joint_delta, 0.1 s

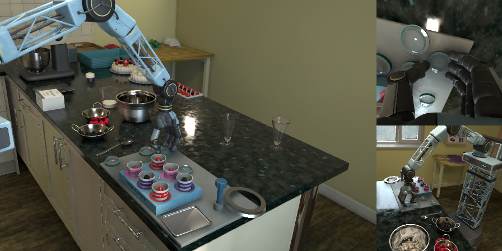R joints 2 66 -6 77 8 38 -5, 842 -75 45, -1 -1 -100, 100 -9 0, 43, tips 0 -34 176, 30 29 178, 0 32 179, -30 28 178. Torso joints 763. Camera -228 -998 782, 73 55 -41, 61 -79 5

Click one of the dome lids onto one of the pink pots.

R500499500500500501500484t500506498i500500499m500495498r500498499
